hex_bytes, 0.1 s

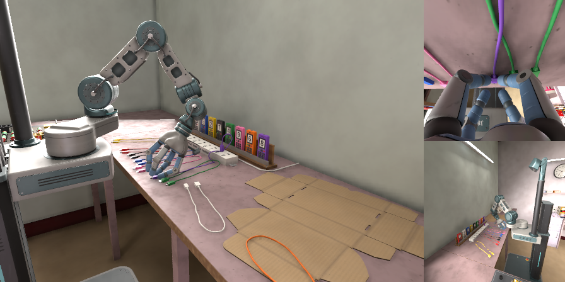R -192 391 894, -53 79 -30, -13 -43 -89, 28, tips 0 -21 156, 22 0 156, 0 25 158, -26 0 158. Base. Camera 416, 0 30 95, 100 -1 0

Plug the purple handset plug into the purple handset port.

800800800800800800DE78008197FB7E88007FB800800800800800800800800800
